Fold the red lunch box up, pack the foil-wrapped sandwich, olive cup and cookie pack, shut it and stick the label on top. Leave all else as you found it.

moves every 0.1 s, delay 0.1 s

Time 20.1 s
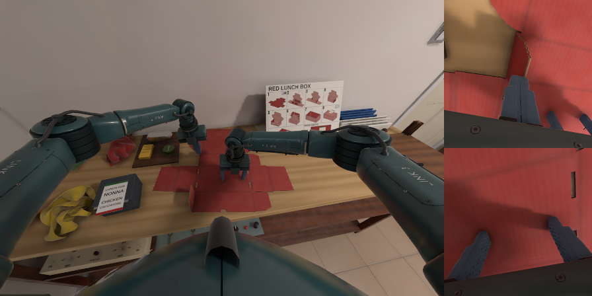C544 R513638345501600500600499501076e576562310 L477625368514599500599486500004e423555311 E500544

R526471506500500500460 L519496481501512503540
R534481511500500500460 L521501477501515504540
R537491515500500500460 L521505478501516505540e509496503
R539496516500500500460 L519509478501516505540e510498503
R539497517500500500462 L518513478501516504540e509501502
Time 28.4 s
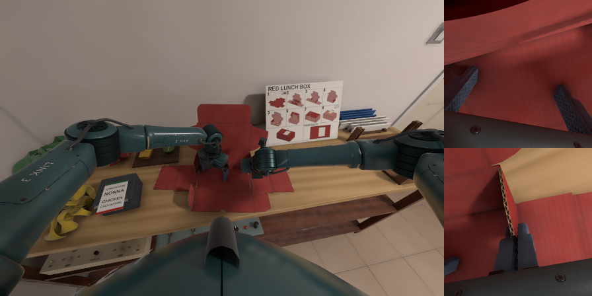C544 R533632353500586551600500501003e599558302 L494640350501600500586500449100e433560313 E500544

R502490525487501500522
R502492522489501499500
R500496512491500500500
R499495506495500500500
R501489500497500500475
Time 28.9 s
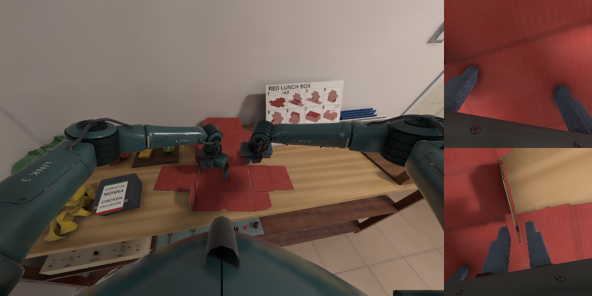C544 R533627360500596529600500501025e594553305 L495640349501600500587500450100e433559313 E500544

R507474491496500500500
R517464480493500500500
R526478466491500500500
R532503455489500500500
R532520449489501500500
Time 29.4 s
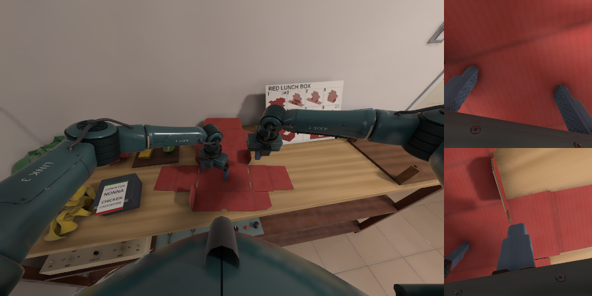C544 R539616352500598520600500501000e602546302 L495640350501600500587500450100e433560313 E500544

R528526449490500500500e528505476
R520532448489500500500
R513533452490500500500
R507523470493500500500
hold
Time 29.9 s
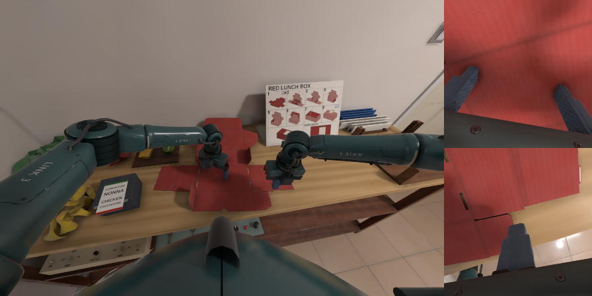C544 R551629326500600502600500500000e615550290 L494640350501600500587500450100e433559313 E500544

R500502500
hold
R500504502
R501518503
R501531503
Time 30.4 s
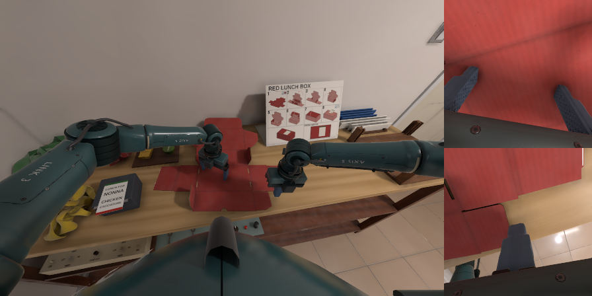C544 R552632323500600500600500500000e615551289 L494640350501600500587500450100e433559313 E500544

R497526502
R493512502
R490502502
R490501502
R492499502
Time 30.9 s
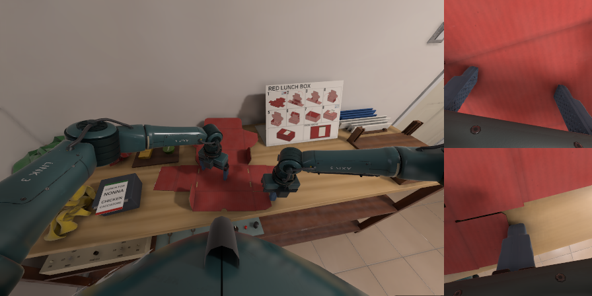C544 R550640323501600500600499500000e612556292 L494640350501600500587500451100e433560313 E500544

R492496502
R492492502
R491487502
R489483503
R486481503
